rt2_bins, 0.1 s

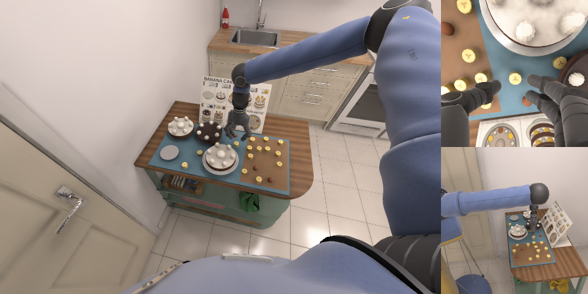R 760 -195 922, -1 -1 -100, 57 82 -1, 41, tips 0 -34 177, 15 30 178, -15 30 178. Base. Head -8 51. Camera 133 -17 1635, 62 -8 -78, -14 -99 0

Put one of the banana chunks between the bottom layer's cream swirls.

0 128 127 122 128 127 122 188 128 129 128 128 129 128 128 128 128 128 128 128 128 128
